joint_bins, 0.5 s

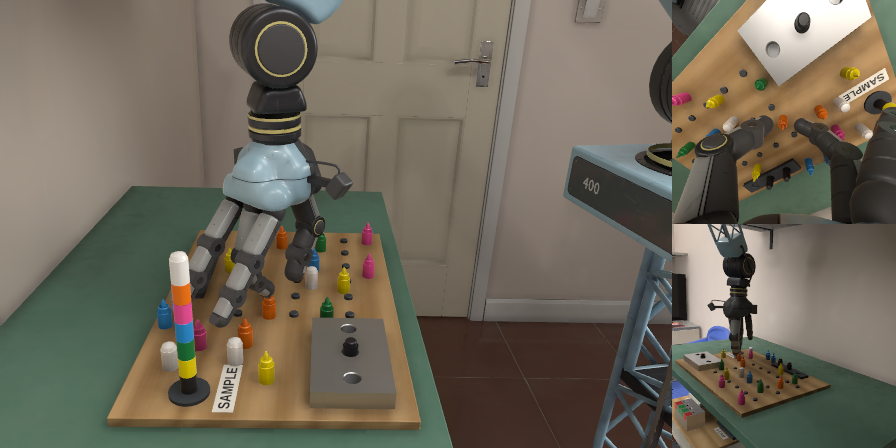R joints 14 30 12 120 -13 32 -33, 605 -45 85, -3 -1 -100, 77 64 -3, 28, tips 0 -27 176, 30 123 158, 0 24 178, -30 125 157. Torso joints 506. Camera 679 599 425, -20 -90 -39, -98 21 3

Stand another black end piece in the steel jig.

161 147 134 92 126 142 98 46 128 128 128 128 128 128 128 128 128 128 128 128 128
